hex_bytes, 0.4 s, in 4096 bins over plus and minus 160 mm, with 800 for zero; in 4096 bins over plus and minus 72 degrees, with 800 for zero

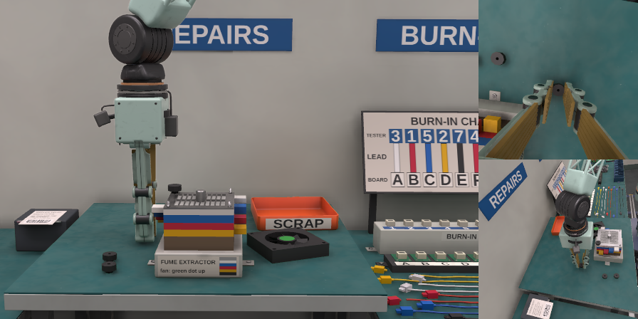R -171 307 1062, 0 100 0, 0 0 100, 21. Base. Camera 334, 0 17 99, 100 0 0

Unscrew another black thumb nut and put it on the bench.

800800800800800800D25800800800
